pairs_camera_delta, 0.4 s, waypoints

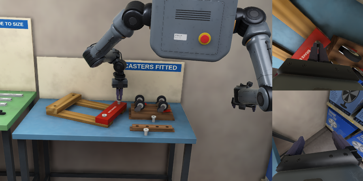R 609 94 1611, 36 41 84, 88 16 -45, 94. L -109 44 1834, -5 94 34, 98 -2 20, 9. Base. Camera 761, 5 -94 -34

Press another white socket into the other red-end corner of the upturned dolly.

R: position x=+0 y=+0 z=+0 | L: position x=-1 y=+16 z=+4 grip=+1
